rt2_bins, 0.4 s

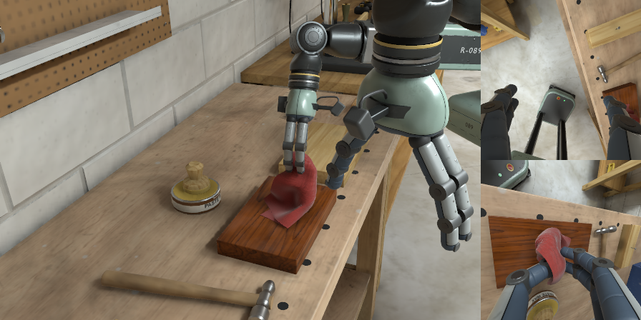R 595 -179 133, 27 34 -90, 54 72 43, 0, tips 0 -5 143, 12 7 145, -12 6 145. L 680 235 316, 0 0 -100, 37 -93 0, 126, tips 0 75 145, 12 -74 147, -12 -74 147. Camera 969 612 615, -28 -84 -47, -94 34 -5

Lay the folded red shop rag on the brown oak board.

0 130 130 128 144 118 167 255 128 128 128 128 128 128 128 128 128 128 128 128 128 128 128 0 128 128 128 128 128 128 128 128 128
